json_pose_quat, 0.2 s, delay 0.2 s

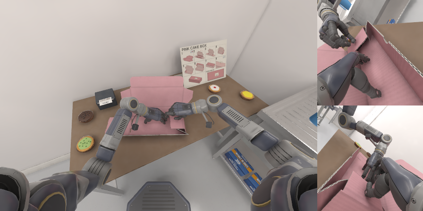R 470 -69 81, 11 48 -87, -8 87 48, 21, tips 15 24 106, 16 76 107, 6 43 75, -10 40 66, -21 39 59. L 485 20 14, 19 -1 -98, -1 100 -2, 96, tips 15 12 122, 20 -103 125, 4 -107 125, -13 -106 122, -28 -104 103. Base. Head 0 50. Camera 104 0 631, 64 0 -77, 0 -100 0
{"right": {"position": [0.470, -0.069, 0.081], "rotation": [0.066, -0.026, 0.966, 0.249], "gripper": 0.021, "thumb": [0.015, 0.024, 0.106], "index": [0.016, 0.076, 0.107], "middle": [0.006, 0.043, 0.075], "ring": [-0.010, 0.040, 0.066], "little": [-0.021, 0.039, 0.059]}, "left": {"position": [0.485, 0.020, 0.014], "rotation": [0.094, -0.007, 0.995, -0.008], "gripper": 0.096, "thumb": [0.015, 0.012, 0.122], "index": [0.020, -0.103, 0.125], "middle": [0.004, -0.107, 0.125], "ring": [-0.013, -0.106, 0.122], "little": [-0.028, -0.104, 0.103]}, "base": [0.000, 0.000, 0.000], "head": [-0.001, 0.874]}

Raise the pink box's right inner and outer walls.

{"right": {"position": [0.475, -0.122, 0.119], "rotation": [0.063, -0.025, 0.964, 0.257], "gripper": 0.030, "thumb": [0.017, 0.013, 0.107], "ring": [-0.010, 0.040, 0.067]}, "left": {"position": [0.484, 0.021, 0.001], "rotation": [0.087, -0.006, 0.996, 0.001], "gripper": 0.087, "thumb": [0.018, 0.008, 0.123], "index": [0.021, -0.091, 0.128], "middle": [0.004, -0.106, 0.125], "ring": [-0.013, -0.107, 0.122], "little": [-0.028, -0.105, 0.102]}, "head": [0.001, 0.874]}
